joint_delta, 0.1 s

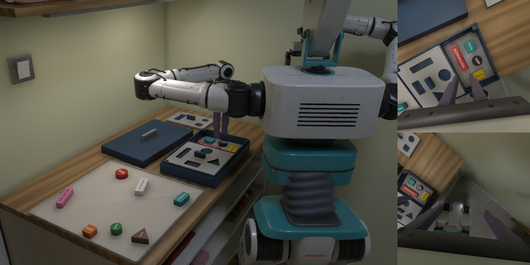R joints 124 24 -91 101 -57 97 -101, 367 -61 1094, 0 0 -100, 0 -100 0, 128. L joints 89 70 -84 136 93 -93 -71, 316 259 907, 1 0 -100, 68 -74 1, 35. Torso joints 322. Base. Camera -993 391 1523, 90 -3 -42, -2 -100 2

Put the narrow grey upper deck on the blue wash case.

L499499500493499500494500 B500500500
